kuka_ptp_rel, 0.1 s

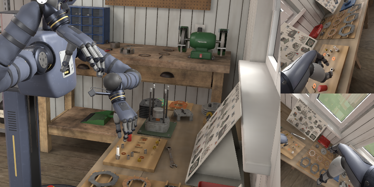R joints 9 85 45 113 93 -108 21, 360 -455 367, 0 0 -100, 100 0 0, 96, tips 15 -12 123, 21 106 124, 4 106 125, -13 107 122, -28 104 102. L joints 63 -1 -81 100 35 -80 52, 421 -187 47, 0 0 -100, -73 68 0, 11, tips 15 -28 125, 15 -65 125, 6 -44 74, -10 -40 66, -21 -39 60. Torso joints 581. Base. Camera 720 -1410 608, -18 94 -29, 98 20 4

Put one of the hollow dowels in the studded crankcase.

L: PTP_REL {A1 -0.51, A2 0.22, A3 -0.35, A4 -0.23, A5 -0.50, A6 0.59, A7 -0.09}
L: GRIP(11.6)
